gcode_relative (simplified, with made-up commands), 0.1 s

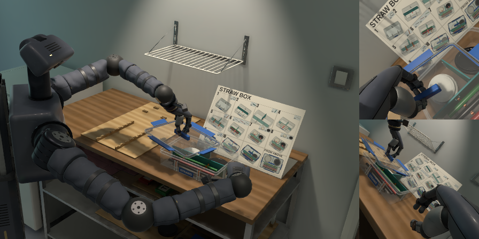R 648 -303 915, 23 44 -87, 40 77 50, 20, tips 15 29 125, 24 65 125, 6 64 125, -10 40 66, -22 39 59. L 613 88 920, -1 0 -100, -92 -39 0, 10, tips 15 -33 124, 24 -57 125, 6 -58 125, -10 -43 56, -22 -41 51. Base. Camera 29 -1328 1705, 34 84 -43, 94 -34 6

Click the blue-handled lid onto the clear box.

T1 G91 G1 X0.0 Y0.0 Z0.0 A0.0 B0.0 C0.0 S20.2
T2 G91 G1 X8.8 Y-21.0 Z-0.7 A0.0 B0.1 C2.7 S0.0
